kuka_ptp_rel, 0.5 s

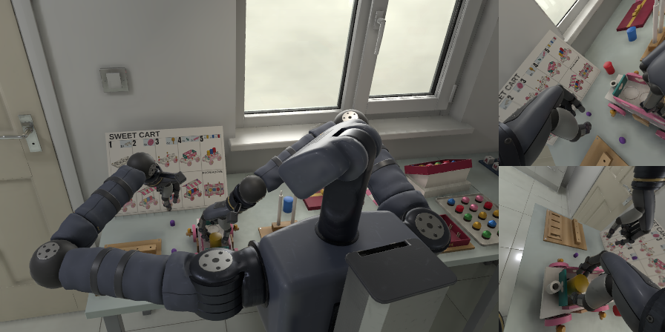R joints 113 2 -113 109 66 -41 71, 410 155 109, 0 1 -100, 60 80 1, 36, tips 15 20 124, 24 70 125, 6 71 125, -10 41 56, -22 42 51. L joints 82 66 -73 108 85 -63 7, 541 260 162, 1 0 -100, -82 57 0, 11, tips 15 -28 124, 16 -66 125, 6 -43 74, -10 -41 66, -21 -39 60. Torso joints 577. Base. Camera -391 323 868, 81 -27 -53, -30 -95 2

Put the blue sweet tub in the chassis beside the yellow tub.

R: PTP_REL {A1 1.97, A2 1.00, A3 1.53, A4 0.35, A5 3.55, A6 -0.77, A7 -1.94}
R: GRIP(49.9)
R: SET_thumb({thumb_x -0.1, thumb_y -2.7, thumb_z -0.1})
R: SET_index({index_x 0.0, index_y 7.8, index_z -0.1})
R: SET_middle({middle_x 0.0, middle_y 5.8, middle_z -0.1})
R: SET_ring({ring_x 0.2, ring_y -1.6, ring_z 7.6})
R: SET_little({little_x -0.5, little_y -1.2, little_z 6.3})
L: PTP_REL {A1 0.02, A2 0.01, A3 0.00, A4 0.06, A5 -0.03, A6 -0.02, A7 0.06}
L: GRIP(11.1)
